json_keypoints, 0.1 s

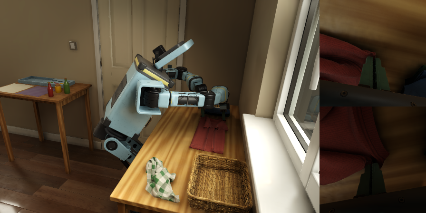R 644 -13 808, 16 -7 -98, 39 92 0, 2. L 505 56 811, 15 -6 -99, 41 91 1, 3. Base. Camera -90 -1488 1508, 15 92 -37, 99 -15 3
{"right": {"points": [624.7, -5.1, 926.6, 639.6, -23.5, 808.5, 648.2, -3.4, 808.4]}, "left": {"points": [486.5, 63.4, 928.9, 509.8, 66.4, 810.7, 500.3, 45.2, 810.5]}, "base": [0.0, 0.0, 0.000]}

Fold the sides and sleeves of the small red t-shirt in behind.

{"right": {"points": [626.4, -2.0, 919.1, 641.6, -19.6, 800.9, 649.4, -1.2, 800.9]}, "left": {"points": [488.1, 66.4, 921.6, 510.4, 67.6, 803.3, 502.2, 49.3, 803.2]}, "base": [-0.2, -0.1, 0.000]}
